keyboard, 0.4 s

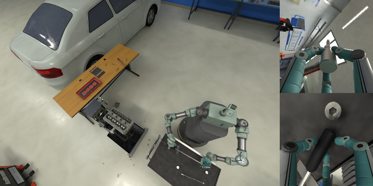R 256 1650 151, 10 98 -16, 59 7 80, 45, tips 0 -31 147, 26 15 147, -26 15 147. L 514 1445 -59, -70 -62 -36, 70 -50 -51, 15, tips 0 20 145, 12 -5 145, -12 -6 145. Base. Camera 2515, -7 87 49, 100 9 0

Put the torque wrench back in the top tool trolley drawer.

R> a4 r50 w7 x1 L> z11
